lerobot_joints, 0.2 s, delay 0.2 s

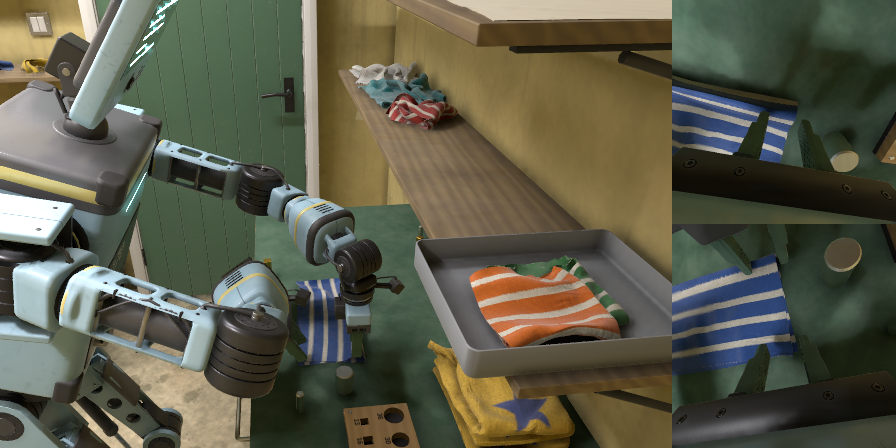R joints 98 24 -108 118 -141 78 110, 435 -50 841, 47 7 -88, -5 -99 -10, 38. L joints 96 -7 -90 50 -103 82 54, 552 -52 842, 0 1 -100, -6 -100 -1, 38. Torso joints 451. Base. Camera 412 -931 1600, 10 88 -47, 99 -11 0
{"right_j1.pos": 98.4, "right_j2.pos": 23.8, "right_j3.pos": -107.6, "right_j4.pos": 118.3, "right_j5.pos": -140.9, "right_j6.pos": 78.3, "right_j7.pos": 109.7, "right_grip.pos": 35, "left_j1.pos": 96.1, "left_j2.pos": -6.6, "left_j3.pos": -90.2, "left_j4.pos": 50.0, "left_j5.pos": -102.9, "left_j6.pos": 82.3, "left_j7.pos": 54.2, "left_grip.pos": 34, "t1.pos": 450.5, "forward.pos": 0.0, "left.pos": 0.0, "turn_left.pos": 0.0}

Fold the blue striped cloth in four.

{"right_j1.pos": 96.9, "right_j2.pos": 23.6, "right_j3.pos": -108.2, "right_j4.pos": 116.2, "right_j5.pos": -142.6, "right_j6.pos": 76.9, "right_j7.pos": 109.3, "right_grip.pos": 35, "left_j1.pos": 94.9, "left_j2.pos": -9.6, "left_j3.pos": -91.6, "left_j4.pos": 44.2, "left_j5.pos": -103.7, "left_j6.pos": 81.6, "left_j7.pos": 52.2, "left_grip.pos": 34, "t1.pos": 450.5, "forward.pos": 0.0, "left.pos": 0.0, "turn_left.pos": 0.0}
